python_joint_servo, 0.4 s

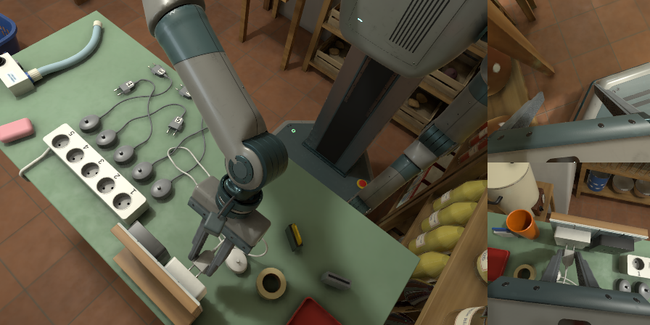R joints 99 9 -112 88 -109 64 -96, 724 35 924, 46 3 -89, 6 -100 0, 34. L joints -18 4 -11 63 1 -26 0, 266 211 285, 32 -6 -94, -18 -98 0, 128. Torso joints 692. Camera 798 137 1550, -40 -27 -88, -68 73 8
right.servo_j([1.735, 0.151, -1.956, 1.542, -1.899, 1.121, -1.673])
right.gripper.move(0.034)
left.servo_j([-0.311, 0.075, -0.185, 1.106, 0.017, -0.450, 0.002])
left.gripper.move(0.128)
torso.move(0.692)

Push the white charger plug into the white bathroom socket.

right.servo_j([1.730, 0.147, -1.955, 1.517, -1.894, 1.115, -1.692])
right.gripper.move(0.024)
left.servo_j([-0.310, 0.075, -0.186, 1.105, 0.018, -0.450, 0.001])
